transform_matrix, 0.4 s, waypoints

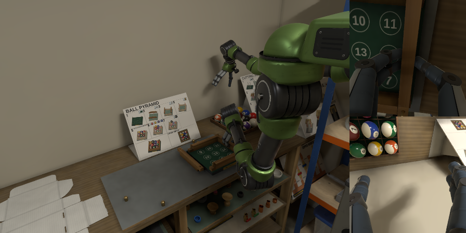R 831 -214 289, 16 31 -94, -11 95 30, 126, tips 0 -75 146, 12 74 147, -12 74 147. L 539 -21 58, 24 8 -97, 2 -100 -7, 15, tips 0 17 145, 12 -15 147, -12 -15 146. Base. Camera -251 716 741, 80 -42 -43, -49 -87 -8
right matrix: -0.982 -0.105 0.160 0.831 -0.051 0.949 0.313 -0.214 -0.184 0.299 -0.936 0.289; gripper: 0.126; thumb: 0.000 -0.075 0.146; index: 0.012 0.074 0.147; middle: -0.012 0.074 0.147
left matrix: 0.971 0.015 0.239 0.539 -0.003 -0.997 0.075 -0.021 0.239 -0.074 -0.968 0.058; gripper: 0.015; thumb: 0.000 0.017 0.145; index: 0.012 -0.015 0.147; middle: -0.012 -0.015 0.146
base: 0.000 0.000 0.000

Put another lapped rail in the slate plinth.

right matrix: -0.981 -0.105 0.160 0.832 -0.051 0.949 0.312 -0.214 -0.185 0.298 -0.936 0.288
left matrix: 0.971 0.015 0.239 0.539 -0.004 -0.997 0.076 -0.021 0.239 -0.074 -0.968 0.066; gripper: 0.022; thumb: 0.000 0.021 0.145; index: 0.012 -0.019 0.147; middle: -0.012 -0.019 0.147
